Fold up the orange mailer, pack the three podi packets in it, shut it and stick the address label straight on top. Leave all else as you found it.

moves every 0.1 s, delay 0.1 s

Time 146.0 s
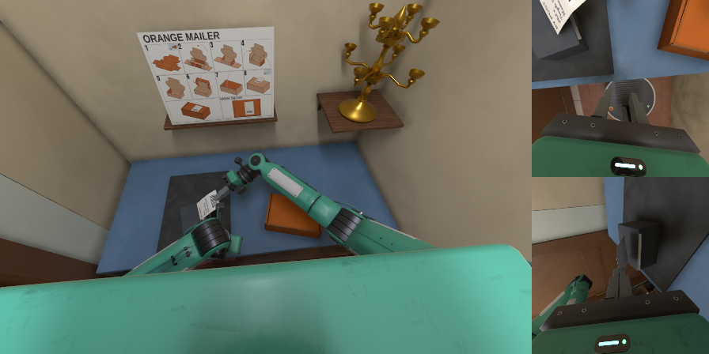C556 R455673340421544457539590521000e561637298 L470672296502599517599500484033e391642242 E495556

R544495489500529509500
R543492490500529510500
R541494491500529509500
R539495492499529509500
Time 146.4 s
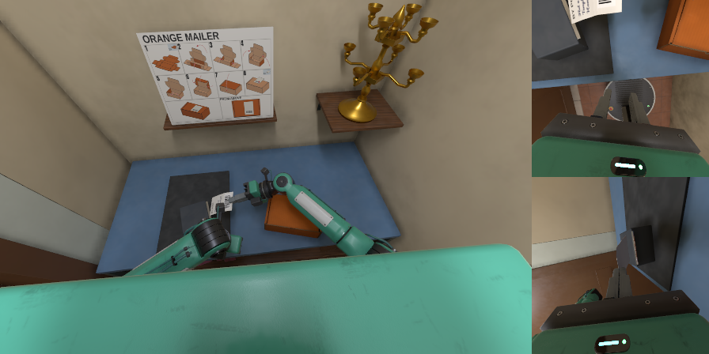C556 R470671337406534492534594507000e580647275 L470672296502599517599500484033e390642242 E495556

R539495491499529509500
R540495491500530509500 L501499503
R541495491500530509500 L508498518
R541496492500530509500 L516497536
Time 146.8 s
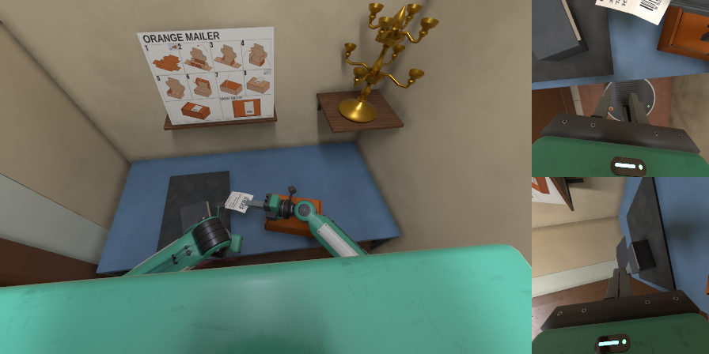C556 R487669333408524531523597495000e592650246 L471672297502599517599500484033e391642243 E495556

R545499493500533506500 L520495547
R550502493501535503500 L520495549
R552503492501537502500 L520495548
R552504492500537501500 L519495546500501500500e525496540
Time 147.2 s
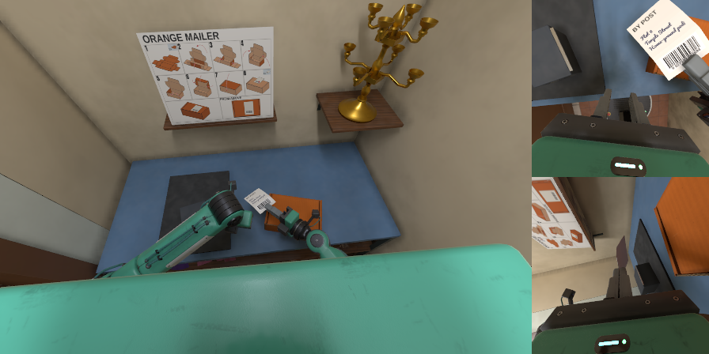C556 R506669330430518569513598488000e591647216 L478671317502599517599501484033e402644256 E495556

R552507491500538500500 L519495547
R552511491500538500500 L520496546
R550516492500537501500 L526499542
R546519492500535501500 L533503538
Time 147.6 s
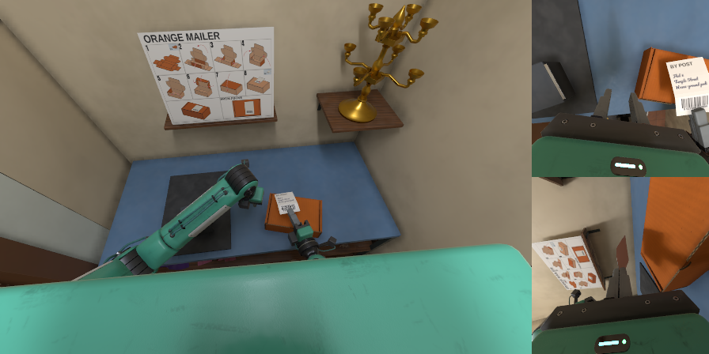C556 R527673326474517595505598483000e574641192 L487670337502599516599501483033e414642273 E495556

R529513494500523500500 L540508530
R512505496 L545511522
L547513516501501500500
R500500498500501500500 L544512513
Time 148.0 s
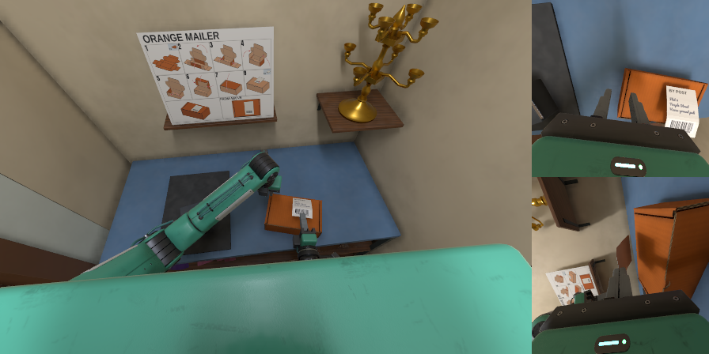C556 R537677324500517599501599483000e564639187 L504674348502599516599501483033e429640283 E495556

L529508508
L511503502
hold
hold
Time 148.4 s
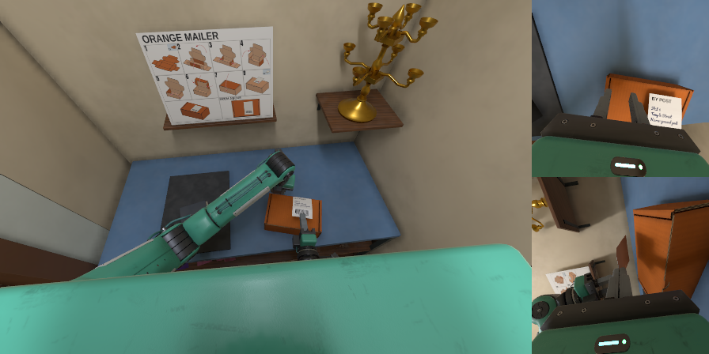C556 R536677324500517599500599483000e563639187 L513677352502599517598501482033e439638287 E495556

hold
hold
hold
L499499499
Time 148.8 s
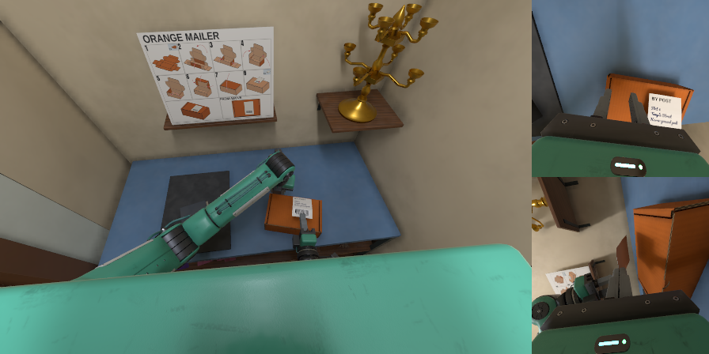C556 R536677324500517599500599483000e563639187 L513677352502599517598501482033e440638287 E495556

hold
hold
hold
R499510499
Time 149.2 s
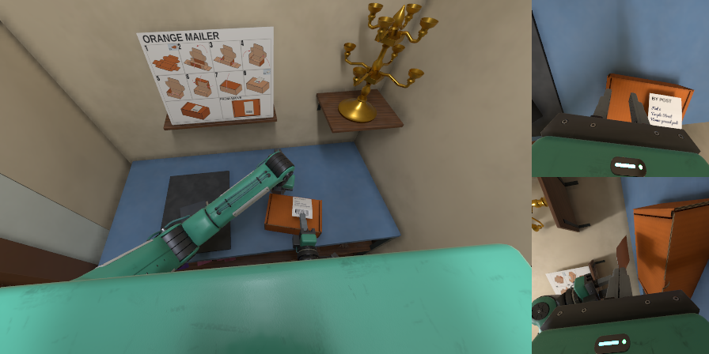C556 R536677324500517599500599483000e563639187 L513676352502599517598501482033e439638287 E495556

R498520499 L503500498
R499523498 L518503494
R499519496 L535505489
R499516495 L545508486e532497501
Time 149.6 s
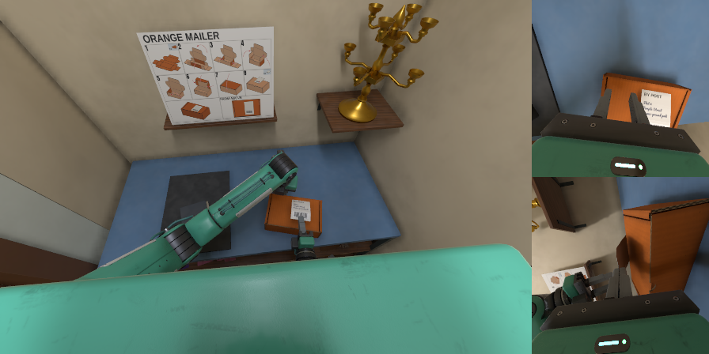C556 R536684324500517599501599483000e568641190 L518678350502599517598501483033e442638286 E495556

R500513495 L544511486
R499508496 L535521488
L525529489
L513529493
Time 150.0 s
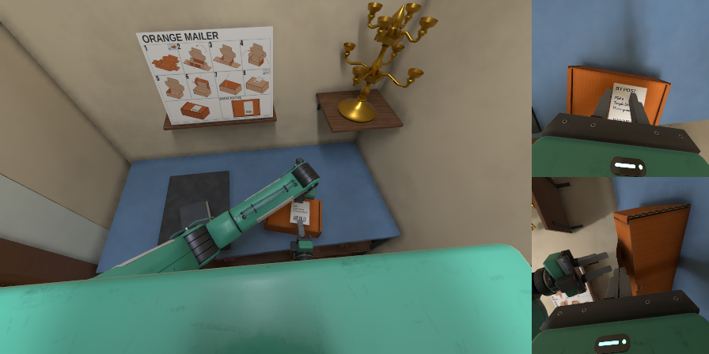C556 R535689322500517599501599483000e571642193 L534685345502599517598501483033e454637286 E495556

L504522496e502499500
L499512499e496498504
hold
hold
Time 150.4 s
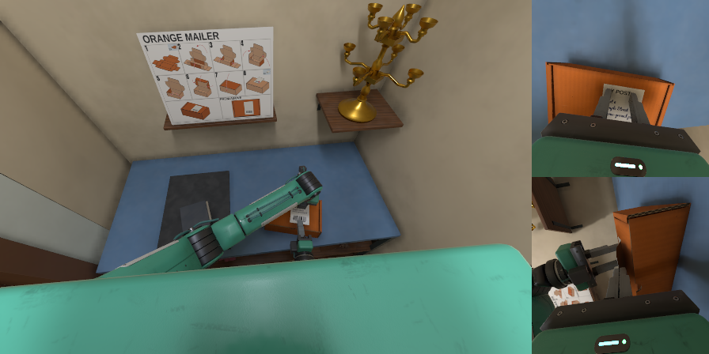C556 R536689323500517599500599483000e571642193 L537692344502599517598501482033e457637285 E495556

hold
R499498499500500500513
R499496498
R499495490
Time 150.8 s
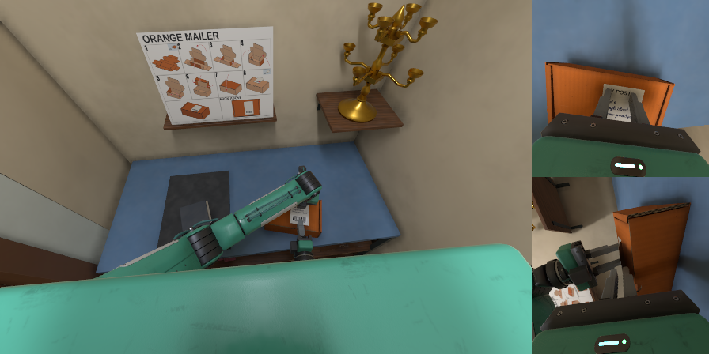C556 R536689323500517599500599483013e571642193 L537692345503599517598500482033e457637286 E495556

R499495479 L498502499
R500493468 L497496497
R502489463500500500537 L497490493
R510485467 L496489485
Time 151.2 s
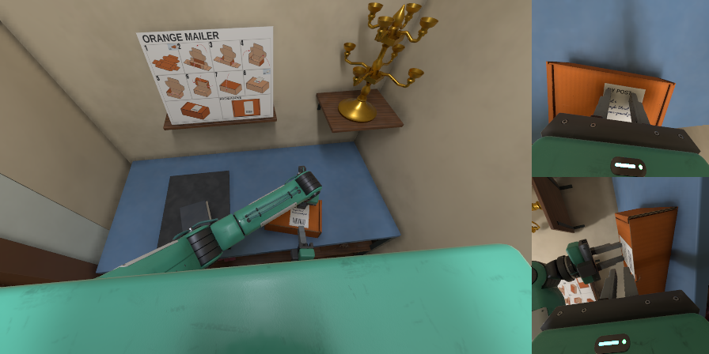C556 R536686313500517598500598483023e573638187 L536691344502599517598501483033e456637285 E495556

R519481476 L496495479
R524480481 L496506484
R525480482 L498513493
R525480483 L499511499
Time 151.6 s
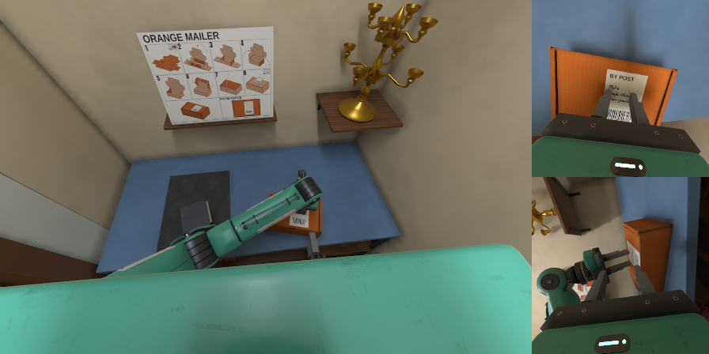C556 R543679304500518598500598482050e581629178 L535691338502599517598501483033e454639282 E495556

R524481485 L500502499
R515488490 L499496497
R505495496 L498490492
L497489485
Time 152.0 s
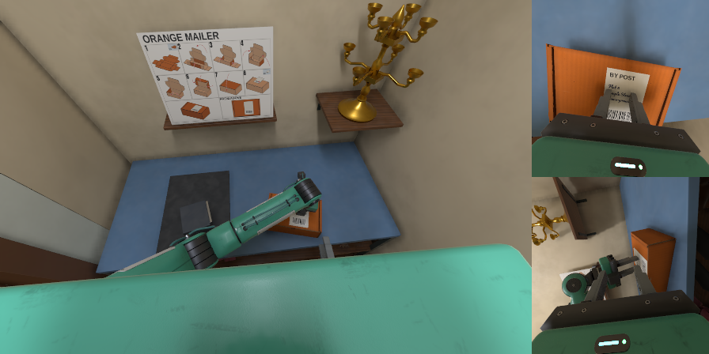C556 R551673299500517598500598483050e589621172 L535691337502599517598501483033e453640281 E495556

R498499498 L495494479
L495505483
L498512493
L500510499
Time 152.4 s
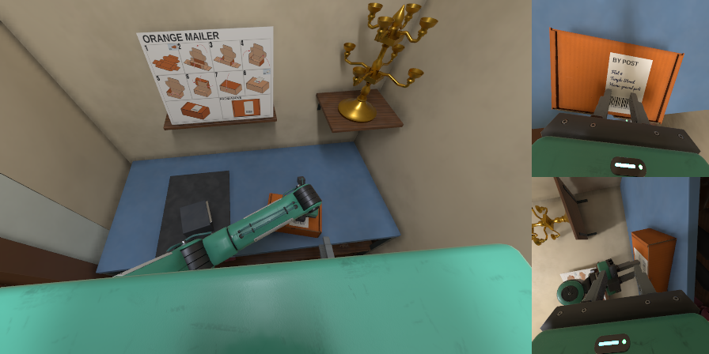C556 R551672299500517599500599483050e589621172 L534691331502599517598501482033e451642278 E495556

L500503499
L499495496
L499489492
L497488485e493502497
